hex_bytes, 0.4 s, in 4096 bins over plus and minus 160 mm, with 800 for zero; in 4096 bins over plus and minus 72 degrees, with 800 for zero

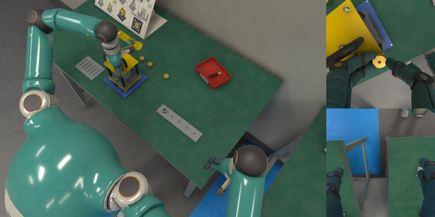R 184 765 138, 0 100 1, -76 -1 65, 126, tips 0 -75 146, 12 74 147, -12 74 147. L -205 816 594, 0 100 1, 25 1 -97, 16, tips 0 17 145, 12 -16 146, -12 -16 146. Base. Camera 968, -2 89 46, 100 2 0

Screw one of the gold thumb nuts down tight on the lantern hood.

8008008008008008000008008008008008008008008008008048038008007FF75ADC48008818288007A781C80079B81C800800800
